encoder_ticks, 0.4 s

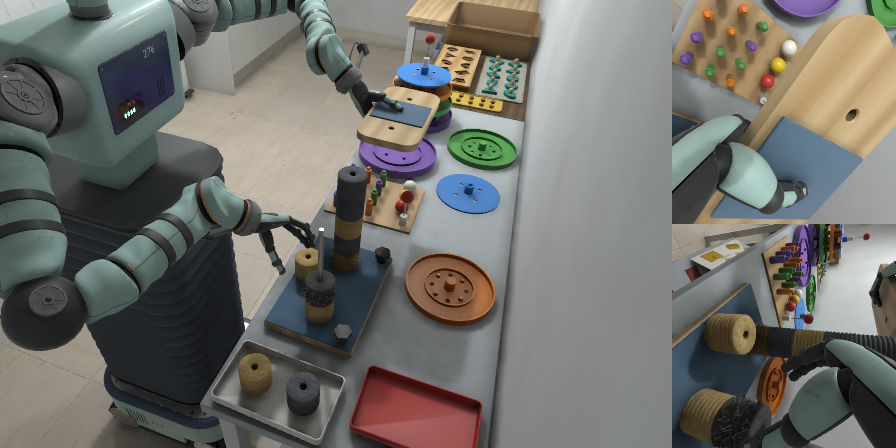R joints 48 52 -68 129 33 -68 27, 422 -85 146, 62 -17 -77, 26 97 0, 72, tips 13 -3 105, 18 82 106, 4 82 105. L joints 58 81 -61 128 51 -63 -91, 525 259 295, 99 -16 0, 0 0 100, 15, tips 13 -25 104, 18 -53 105, 4 -53 105. Torso joints 316. Base. Camera 672 -655 787, -21 71 -67, 95 32 4
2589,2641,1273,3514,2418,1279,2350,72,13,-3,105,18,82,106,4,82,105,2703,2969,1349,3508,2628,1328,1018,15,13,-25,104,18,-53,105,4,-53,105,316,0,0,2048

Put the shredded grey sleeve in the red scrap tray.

2589,2647,1274,3503,2416,1296,2342,72,13,-3,105,18,82,106,4,82,105,2704,2969,1349,3509,2629,1326,1018,0,14,-38,100,17,-42,102,4,-47,103,316,0,0,2048
